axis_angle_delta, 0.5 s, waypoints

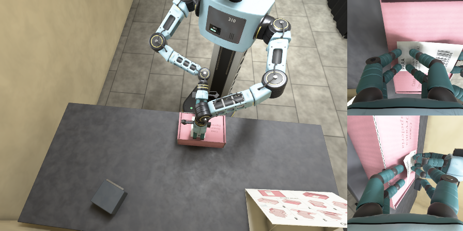R 467 106 854, 78 41 -48, 42 22 88, 38, tips 18 -10 131, 19 44 132, -19 43 131, -19 -8 132. L 560 153 844, 3 1 -100, -88 -47 -3, 14, tips 19 15 131, 19 -14 131, -19 -15 131, -19 8 129. Base. Camera 954 301 1807, -37 -29 -88, -57 82 -3

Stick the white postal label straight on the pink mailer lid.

right position: -2.2 -5.8 1.3; rotation: 0.43 -0.90 0.01 0.5; gripper: 3.7; thumb: 0.0 0.0 0.0; index: 0.0 0.0 0.0; middle: 0.0 0.1 0.0; ring: 0.0 -0.2 0.0
left position: -1.3 -0.6 0.5; rotation: 0.81 -0.49 -0.31 0.5; gripper: 1.4; thumb: 0.0 -0.1 0.0; index: 0.0 -0.1 0.0; middle: 0.0 0.3 0.0; ring: 0.0 0.6 0.1
base: 0.0 0.0 0.0
